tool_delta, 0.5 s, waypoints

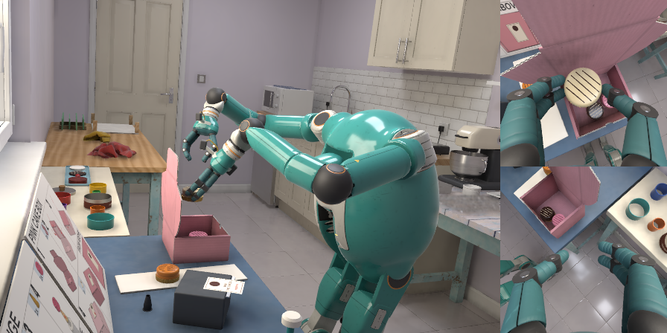R -153 322 1596, -19 84 -51, -94 0 34, 44, tips 0 -31 146, 12 30 147, -12 30 147. L -124 361 1301, -62 79 6, 5 -3 100, 52, tips 0 35 145, 12 -35 146, -12 -34 147. Base. Camera 560, 2 21 98, 100 -9 0

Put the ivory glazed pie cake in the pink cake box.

R500500500500500500501t500500500i500500500m500500500 L482565586496499504485t500497500i500501501m500503500 B500500500
